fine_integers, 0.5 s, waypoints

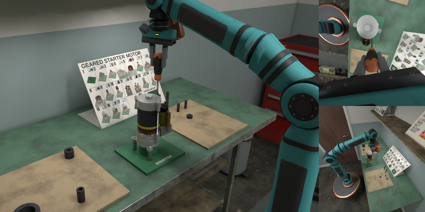R 591 -62 344, 0 0 -100, 97 26 0, 31. Base. Camera 8 739 654, 52 -73 -44, -80 -59 4
59140,-6151,34360,-19094,-24890,10,3124,0,0,0

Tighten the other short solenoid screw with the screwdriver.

59054,-6178,34331,-2496,-31314,58,2158,-1,-22,-1
